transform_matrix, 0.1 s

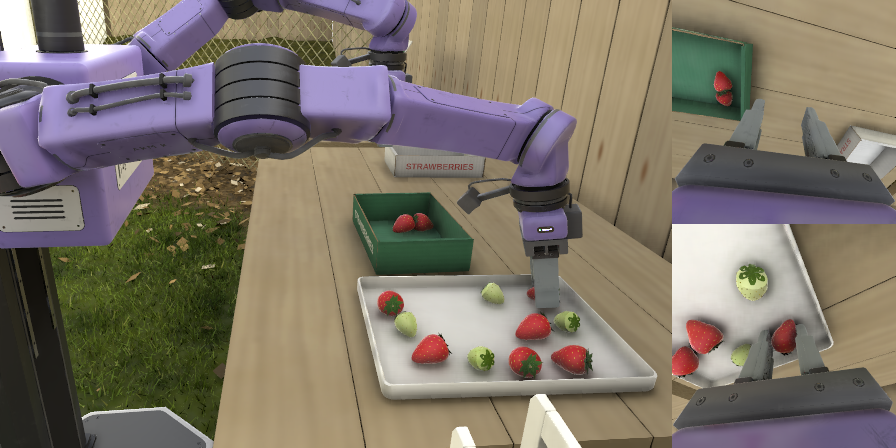R 708 -287 22, 20 -7 -98, 36 93 1, 32. L 562 99 142, 0 0 -100, 0 100 0, 50. Camera 341 -865 364, 13 92 -38, 99 -13 3
right matrix: -0.912 0.358 0.199 0.708 0.350 0.934 -0.071 -0.287 -0.212 0.005 -0.977 0.022; gripper: 0.032
left matrix: -1.000 -0.003 0.001 0.562 -0.003 1.000 0.001 0.099 -0.001 0.001 -1.000 0.142; gripper: 0.050

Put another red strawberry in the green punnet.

right matrix: -0.912 0.358 0.199 0.708 0.351 0.934 -0.071 -0.287 -0.211 0.006 -0.977 0.025; gripper: 0.030
